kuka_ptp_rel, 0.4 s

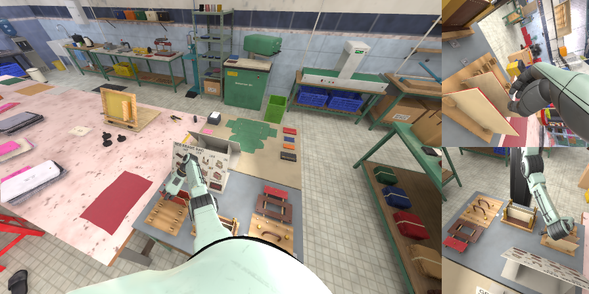R joints -42 36 45 47 -102 -152, 377 485 125, -14 49 -86, -99 -11 10, 17, tips 19 38 149, 31 74 150, 8 74 150, -13 48 79. Torso joints 806. Base. Head 23 46. Camera 104 31 980, 64 27 -72, 39 -92 0

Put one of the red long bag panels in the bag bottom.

PTP_REL {A1 0.02, A2 1.19, A3 -5.22, A4 -0.55, A5 2.77, A6 -3.02}
GRIP(1.7)
SET_thumb({thumb_x 0.2, thumb_y 3.7, thumb_z 0.0})
SET_index({index_x 0.1, index_y -6.0, index_z 0.1})
SET_middle({middle_x 0.0, middle_y -5.3, middle_z 0.1})
